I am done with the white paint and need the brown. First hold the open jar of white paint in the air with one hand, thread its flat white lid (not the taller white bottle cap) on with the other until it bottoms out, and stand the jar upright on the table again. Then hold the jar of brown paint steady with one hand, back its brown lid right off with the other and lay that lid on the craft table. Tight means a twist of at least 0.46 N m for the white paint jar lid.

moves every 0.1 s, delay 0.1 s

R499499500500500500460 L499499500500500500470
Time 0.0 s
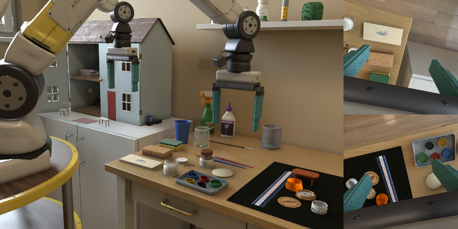C513 R547560464500600500420500560110e474452431 L456546539500600500420500560110e383442503

R496501505500496500460 L501503497497496499500
R492505514500489500460 L504508493494491498500
R487510525500480500500 L508514490489485497500
R483514534500472500471 L512520485484479496500
R481516539500468499500 L514523483482476495500
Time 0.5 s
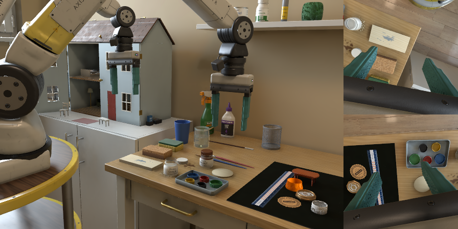C513 R542564474500600500406500534066e475454434 L460552534506599484409511539080e386445508

R480516541500467500500 L516523482481475494500
R480517542500466500500 L516522482481474494500
R480518542501466500500 L517523483481474494500
R479517542501466500500 L517523483480474494500
R480517542500465500500 L517522484480474494500
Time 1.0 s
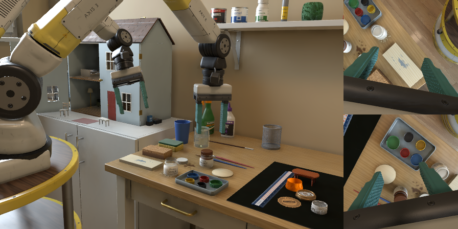C513 R531575497500600500405500469066e479459443 L470565525530586459405526484080e389452519

R480517542500465500500 L517522485481474495500
R479517542500465500500 L517522485481474495500
R480517541501466499500 L518522485481474494500
R480519540501466499500 L518523487481474494500
R482522537500470500500 L518525488482476494500
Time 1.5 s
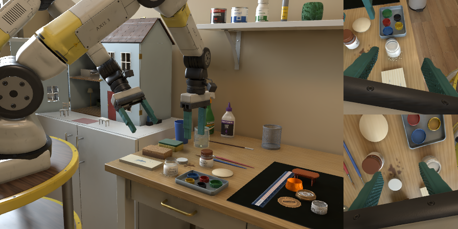C513 R520585520500600500445500416066e484469455 L481578517560565454428518433080e386465536

R485525533500475500500 L518527489484478495500
R487527527501480500500 L518528490486481496500e494557542
R489528522501484500500 L518529490488484496500e504553529
R491526517501488500500 L516527492491487497500e514541515
R493521512501492500500 L512522494494490498500e517528505
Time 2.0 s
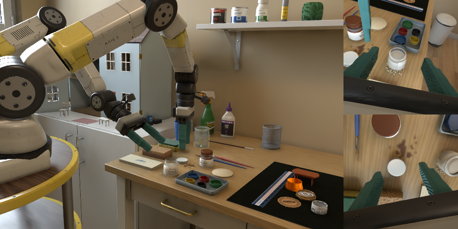C513 R513600535499600500479500402066e488482467 L492594513579549463457502410080e386491554

R496512506500496499500 L507513496497494498500
R498504502
L500499499
L500499499500500500500
hold
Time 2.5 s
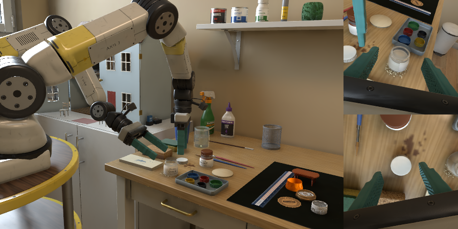C513 R513604537500600500483500401066e488484469 L494598512582547466462500408080e389495554

L499499499
hold
hold
R498498499 L498498498
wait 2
L499501499
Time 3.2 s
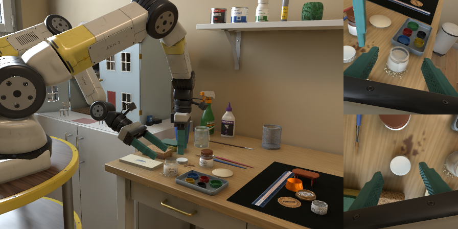C513 R512603537500600500483500401066e488484469 L493597512582547466462500408080e389494554

L503507498
R500500499 L508513496
R500508499 L511519495
R500515499501500500500 L513522494
R500517499 L513520493
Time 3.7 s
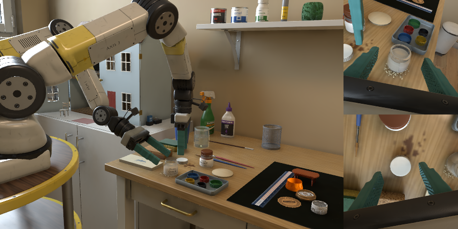C513 R513606537500600500483500401066e489486469 L498604510581547466461500408080e396502554

R500515499 L512515494
R499513500 L510511495
R499511500 L508508496
L504504497
R499501499 L500501499
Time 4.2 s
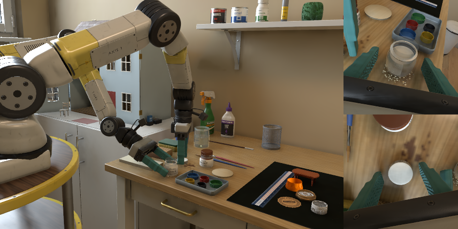C513 R513614536500600500483500401066e490490471 L504612507581547466461500408080e402508552

hold
R499499499500500500460 L499499499500500500460
R499499500500500500460 L499499499500500500460
R499499500500500500460 L499499500500500500460
L499499500
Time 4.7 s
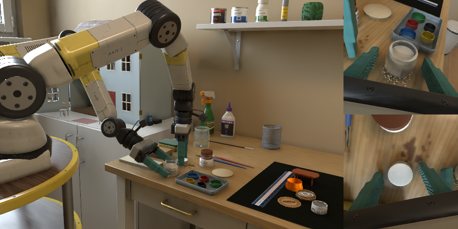C513 R513614536500600500483500401047e490490471 L504612507581547466461500408074e402508552

R499499500500500500460 L499499499500500500460
R499499499500500500490 L499499499500500500460
R499499499500500500490 L499499500500500499490
R499499500500500500490 L499499500500500499490
R499499500 L499499499500500500490
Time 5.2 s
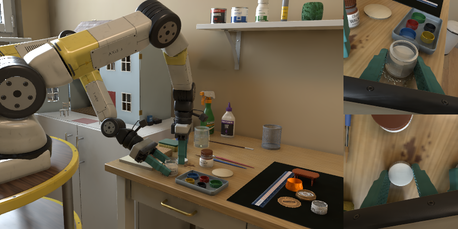C513 R513614536500600500483500401042e490490471 L504612507582546466461500408049e402508552

hold
hold
hold
hold
hold
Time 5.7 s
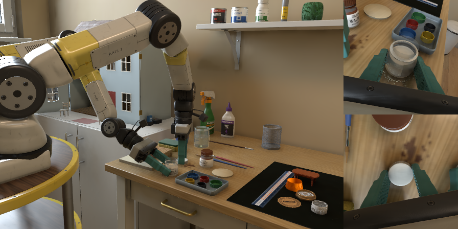C513 R513614536500600500483500401042e490490471 L504612507581547466461500408049e402508552

hold
hold
hold
hold
hold
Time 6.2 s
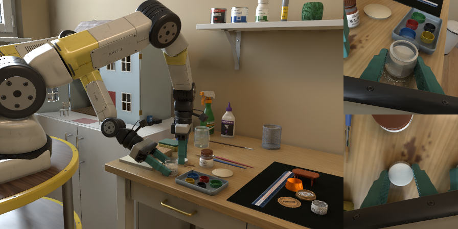C513 R513614536500600500483500401042e490490471 L504612507581547466461500408049e402508552

hold
hold
hold
hold
hold
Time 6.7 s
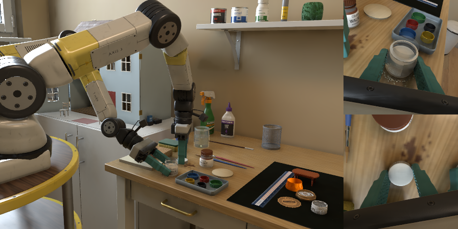C513 R513614536500600500483500401042e490490471 L504612507581547466461500408049e402508552

hold
hold
hold
hold
hold
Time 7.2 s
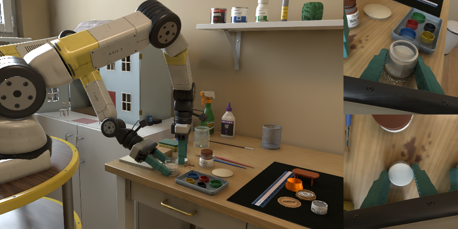C513 R513614536500600500483500401042e490490471 L504612507581547466461500408049e402508552

hold
hold
hold
hold
hold
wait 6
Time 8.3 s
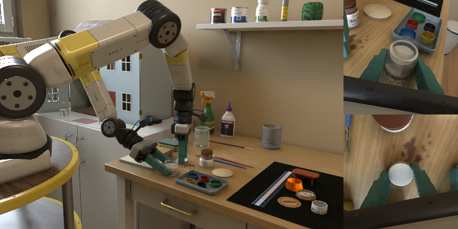C513 R513614536500600500483500401042e490490471 L504612507581547466461500408049e402508552

hold
hold
hold
hold
hold
hold
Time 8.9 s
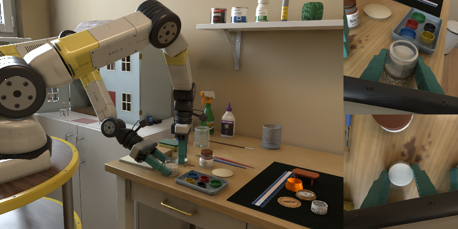C513 R513614536500600500483500401042e490490471 L504612507581547466461500408049e402508552

hold
hold
hold
hold
hold
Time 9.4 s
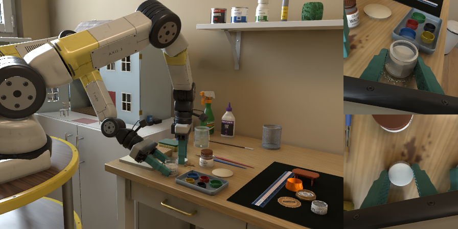C513 R513614536500600500483500401042e490490471 L504612507581547466461500408049e402508552

hold
hold
hold
hold
hold
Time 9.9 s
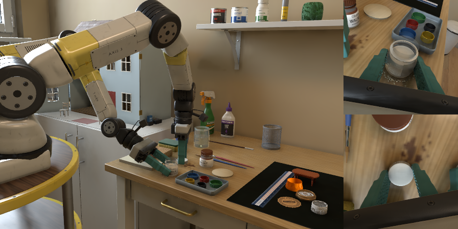C513 R513614536500600500483500401042e490490471 L504612507581547466461500408049e402508552

hold
hold
hold
hold
hold
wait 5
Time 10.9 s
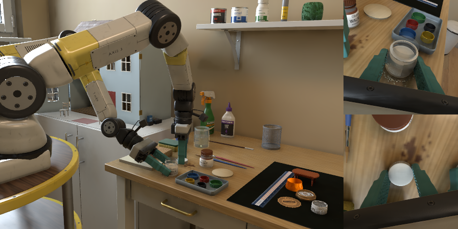C513 R513614536500600500483500401042e490490471 L504612507581547466461500408049e402508552

hold
hold
hold
hold
hold
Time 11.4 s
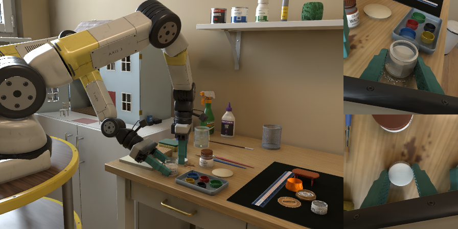C513 R513614536500600500483500401042e490490471 L504612507581547466461500408049e402508552

hold
hold
hold
hold
hold
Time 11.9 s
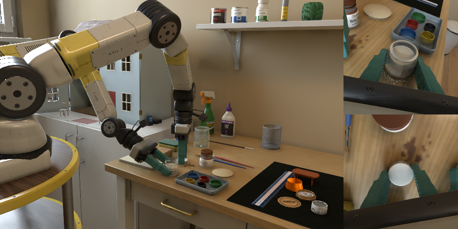C513 R513614536500600500483500401042e490490471 L504612507581547466461500408049e402508552

R498488498 L499491500
R498475496 L499482500
R497461493 L499476499e493484500
R495453491 L499474499e492483500
R495449490 L499476499e492485500
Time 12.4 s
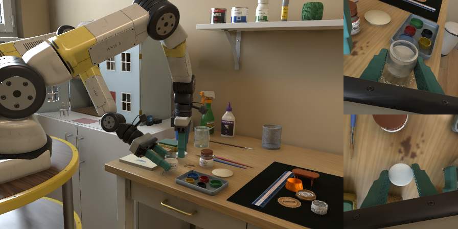C513 R512601534500600501483501402042e487479465 L504604507582547466462500408049e399500551

R494451488 L499482499e494490500
R491460481 L500490500e497496500
R488471473 Le499501501
R485483463 L499499499
R482493458
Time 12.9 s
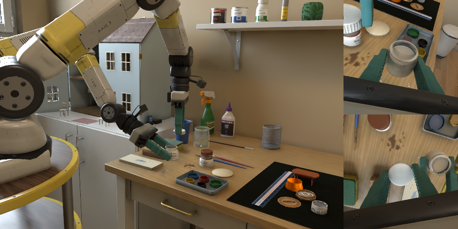C513 R508580523500600501483501401042e480463452 L504598507581547466461500408049e398497551

R484500463
R488506473e499494485
R493512484
R497513493
R499508498
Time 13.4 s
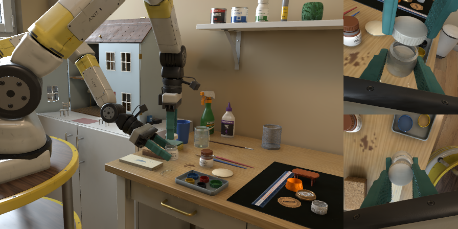C513 R502583508500600500483500401042e479459444 L504598507581547466461500408049e398497551

hold
hold
hold
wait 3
R498499501
hold
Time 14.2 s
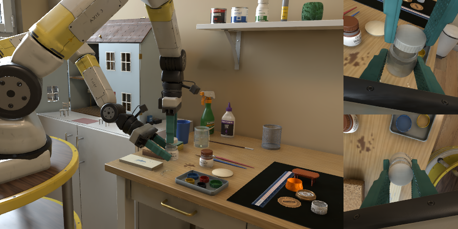C513 R502585508500600500483500401042e479459445 L504598507581547466461500408049e398497551

hold
R499500499
hold
R500501499
R501503499
R500504500
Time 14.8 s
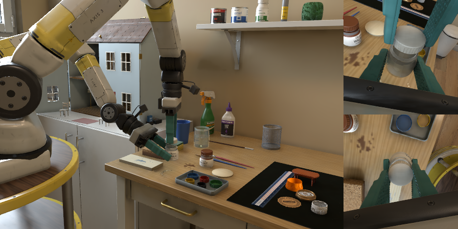C513 R502585508500600500483500401042e479460445 L504598507581547466461500408049e398497551

R500502501
R499500500
R498500499
hold
R499499498
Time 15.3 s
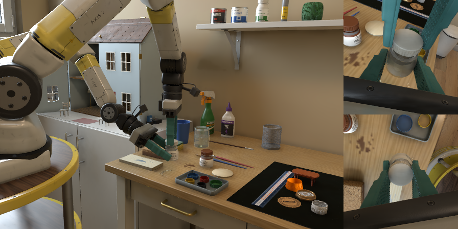C513 R502587508500600500483500401042e480460446 L504598507581547466461500408049e398497551

hold
R500500499
R500500500
R499500501
R499502500
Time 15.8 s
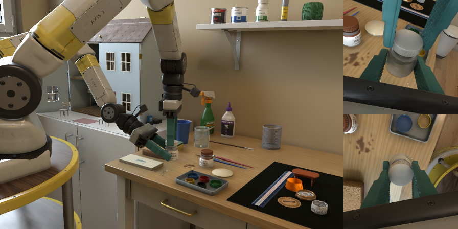C513 R503587508499600500483500401042e480460446 L504598507581547466461500408049e398497551

R499503500
hold
R499500499
hold
hold
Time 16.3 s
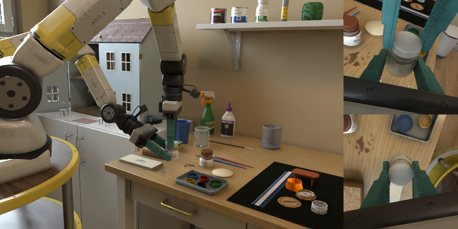C513 R502588508499600500483500401042e480461446 L504598507581547466461500408049e398497551

R499500500500509499500
R499500500500519499500
R499500500500531500500
R499500499500541500500
R499500500500547499500
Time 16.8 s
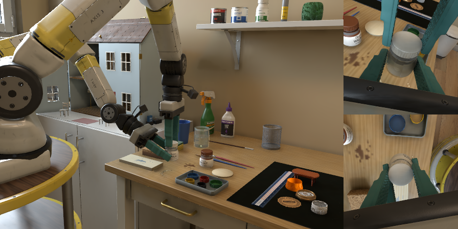C513 R502588508499600500449500414042e477459449 L504598507581547466461500408049e398497551

R498500500500551499500
R499500500500552499500
R499500499500552499500
R499500500501552499500
R499501500501552499500
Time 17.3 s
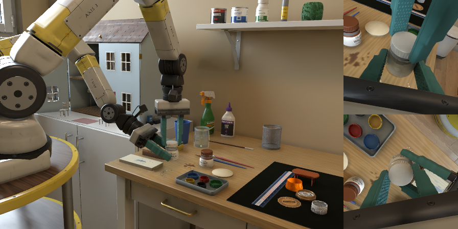C513 R502588508500600500400500494042e470455456 L504598507582546466461500408049e398497551

R499501500500552500500
R500500500500552499500
R499500500500552499500
R499500499500552499500
R499501499500552499500
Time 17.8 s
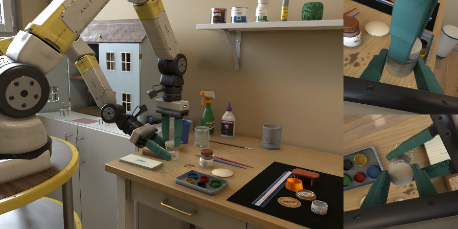C513 R502588508500600500441500581042e463454463 L504598507582546466461500408049e398497551

R500501500500552499500
R500501500500552499500
R500500499500552499500
R499500499500552498500
R499501499500552499500
